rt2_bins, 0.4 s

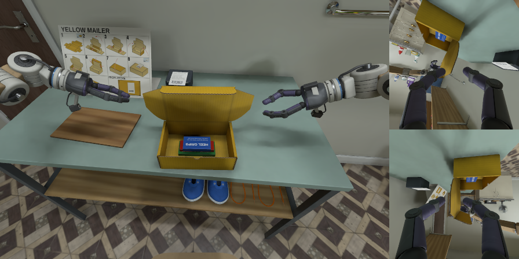R 529 -230 166, 19 84 -50, -97 22 0, 35, tips 0 -26 146, 0 25 147. L 550 219 188, 10 -89 -44, 89 27 -36, 34, tips 0 26 146, 0 -25 147. Base. Head 0 47. Camera 107 0 520, 68 0 -74, 0 -100 0

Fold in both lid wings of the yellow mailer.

0 143 138 134 128 127 127 183 128 128 128 128 128 128 133 123 120 150 70 110 184 128 128 128 128 128 128 128 128 128 128 128
